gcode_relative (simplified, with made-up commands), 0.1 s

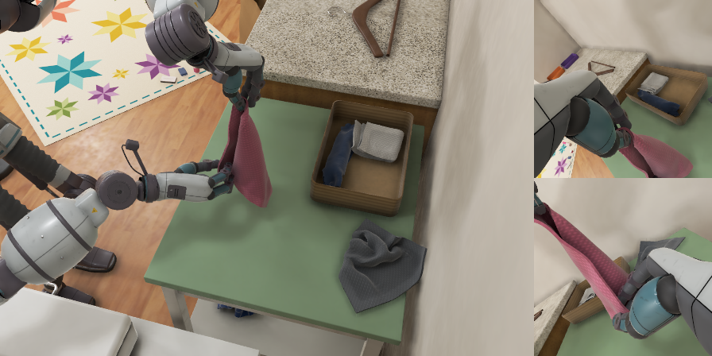R 697 -74 148, 31 88 -37, 94 -34 0, 11, tips 22 42 153, 30 73 155, 6 73 155. L 759 -52 351, 3 5 -100, -50 -86 -6, 0, tips 20 -49 152, 30 -69 155, 6 -67 153. Camera 1004 -855 1079, -16 63 -76, 97 23 -1

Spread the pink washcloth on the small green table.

T1 G91 G1 X0.0 Y0.0 Z0.0 A0.0 B0.0 C0.0 S2.1
T1 M100 (thumb) 0.0 1.4 0.1
T1 M100 (index) 0.0 -1.7 0.0
T1 M100 (middle) 0.0 -2.7 -0.1
